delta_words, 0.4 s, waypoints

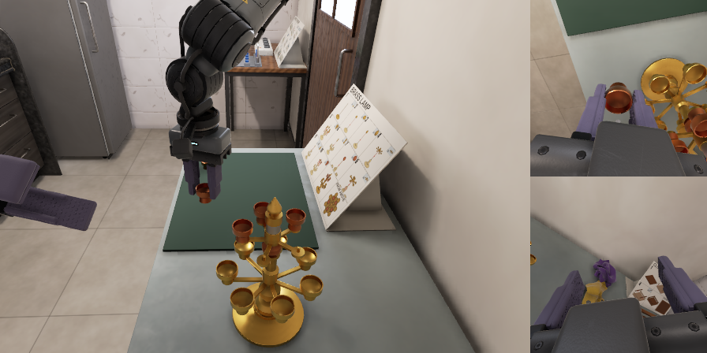R -167 167 212, 98 17 -10, 7 -79 -61, 94. L -103 364 509, 0 100 0, 96 0 -29, 32. Base. Camera 597, 2 55 84, 100 -3 0

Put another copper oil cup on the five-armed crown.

R right 0 tipaway 0 L right 72 up 47 near 118 tipaway 0 close 9 B500500500
